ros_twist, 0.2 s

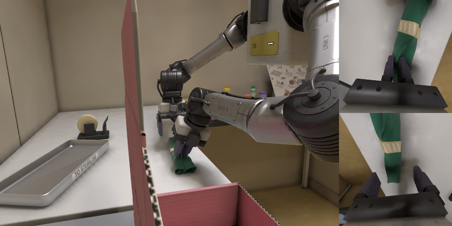R 398 -4 70, 0 0 -100, 99 12 0, 80. L 388 133 45, 36 -30 -88, -93 -12 -34, 13. Base. Camera 464 819 313, -7 -97 -21, -100 7 -3

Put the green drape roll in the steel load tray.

right_twist: {linear: {x: 0.024, y: -0.181, z: -0.006}, angular: {x: 0.00, y: 0.00, z: 0.00}}
right_gripper: {position: 0.080}
left_twist: {linear: {x: -0.059, y: 0.002, z: 0.017}, angular: {x: 0.07, y: 0.06, z: 0.02}}
left_gripper: {position: 0.013}
cmd_vel: {linear: {x: 0.000, y: 0.000}, angular: {z: 0.00}}
